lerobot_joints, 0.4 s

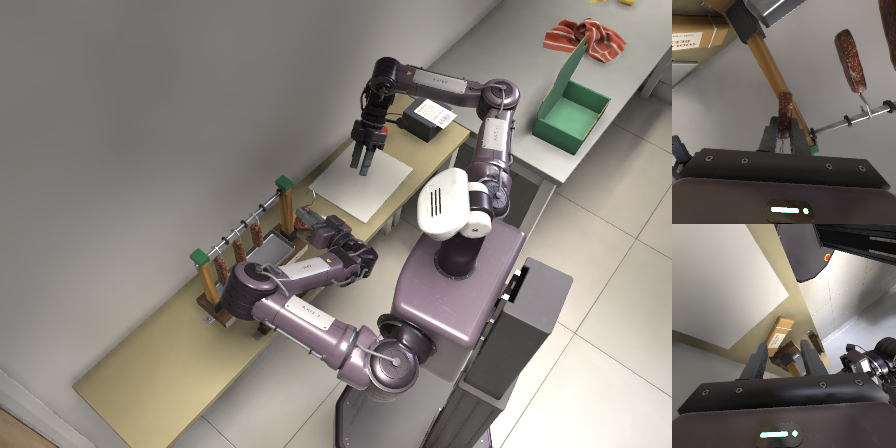R joints 118 76 -117 95 -82 41 59, 434 -334 955, -7 58 -81, -77 49 42, 46. L joints 102 6 -125 121 6 -94 87, 467 -102 995, 96 -28 -8, 28 79 54, 16. Torso joints 664. Base. Camera -26 623 2230, 27 -49 -83, -86 -51 2
{"right_j1.pos": 118.1, "right_j2.pos": 76.2, "right_j3.pos": -117.0, "right_j4.pos": 94.7, "right_j5.pos": -81.6, "right_j6.pos": 41.5, "right_j7.pos": 59.0, "right_grip.pos": 42, "left_j1.pos": 101.8, "left_j2.pos": 5.9, "left_j3.pos": -125.0, "left_j4.pos": 121.1, "left_j5.pos": 5.5, "left_j6.pos": -93.7, "left_j7.pos": 86.9, "left_grip.pos": 15, "t1.pos": 664.1, "forward.pos": 0.0, "left.pos": 0.0, "turn_left.pos": 0.0}

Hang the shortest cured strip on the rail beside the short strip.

{"right_j1.pos": 118.1, "right_j2.pos": 76.2, "right_j3.pos": -117.0, "right_j4.pos": 94.7, "right_j5.pos": -81.6, "right_j6.pos": 41.5, "right_j7.pos": 59.0, "right_grip.pos": 42, "left_j1.pos": 106.1, "left_j2.pos": 6.0, "left_j3.pos": -129.5, "left_j4.pos": 123.1, "left_j5.pos": 12.2, "left_j6.pos": -97.6, "left_j7.pos": 102.2, "left_grip.pos": 13, "t1.pos": 664.1, "forward.pos": -0.1, "left.pos": -0.1, "turn_left.pos": 0.0}
